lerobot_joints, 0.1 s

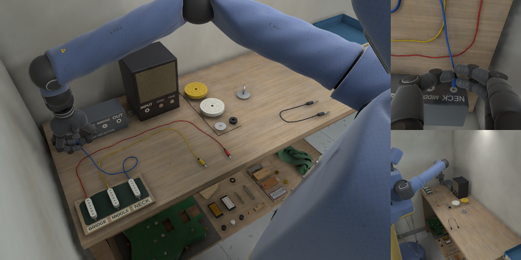R joints 104 -10 -114 69 -70 13 92, 836 268 46, 15 -2 -99, 19 98 1, 0, tips 0 -15 159, 15 5 160, -15 11 160. Torso joints 652. Base. Camera 48 430 821, 52 -48 -71, -68 -74 0
{"j1.pos": 103.7, "j2.pos": -10.4, "j3.pos": -113.9, "j4.pos": 69.5, "j5.pos": -69.5, "j6.pos": 12.7, "j7.pos": 92.1, "grip.pos": 0, "thumb_x.pos": 0.0, "thumb_y.pos": -14.7, "thumb_z.pos": 159.0, "index_x.pos": 15.2, "index_y.pos": 5.2, "index_z.pos": 159.5, "middle_x.pos": -15.2, "middle_y.pos": 11.1, "middle_z.pos": 160.0, "t1.pos": 651.8, "forward.pos": 0.0, "left.pos": 0.0, "turn_left.pos": 0.0}

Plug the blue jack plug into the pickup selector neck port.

{"j1.pos": 103.6, "j2.pos": -10.5, "j3.pos": -114.1, "j4.pos": 68.8, "j5.pos": -69.5, "j6.pos": 12.8, "j7.pos": 91.6, "grip.pos": 0, "thumb_x.pos": 0.0, "thumb_y.pos": -9.4, "thumb_z.pos": 155.7, "index_x.pos": 15.2, "index_y.pos": 3.6, "index_z.pos": 157.6, "middle_x.pos": -15.2, "middle_y.pos": 6.8, "middle_z.pos": 158.0, "t1.pos": 651.8, "forward.pos": 0.0, "left.pos": 0.0, "turn_left.pos": 0.0}
